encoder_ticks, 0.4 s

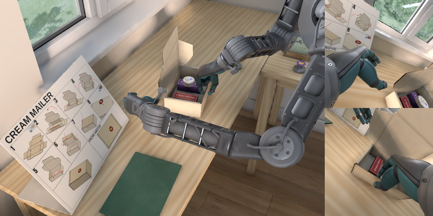R joints 5 8 -56 116 -23 -93 58, 367 22 64, -1 0 -100, 99 -11 -1, 5, tips 15 32 124, 16 60 126, 6 43 75, -10 40 66. L joints 20 40 -30 86 101 -40 6, 572 163 120, -10 -86 -49, -99 11 1, 63, tips 15 -7 124, 21 -86 126, 4 -84 125, -12 -86 122. Torso joints 370. Base. Camera 320 1049 873, 16 -74 -66, -98 -19 -2
2102,2142,1416,3364,1782,986,2707,5,15,32,124,16,60,126,6,43,75,-10,40,66,2273,2509,1701,3024,3203,1597,2112,63,15,-7,124,21,-86,126,4,-84,125,-12,-86,122,370,0,0,2048

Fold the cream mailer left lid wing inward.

2101,2142,1416,3361,1782,989,2708,0,15,36,124,17,51,125,6,43,75,-10,40,66,2273,2509,1701,3024,3202,1597,2114,43,15,-16,125,21,-75,126,4,-74,125,-12,-75,122,370,0,0,2048
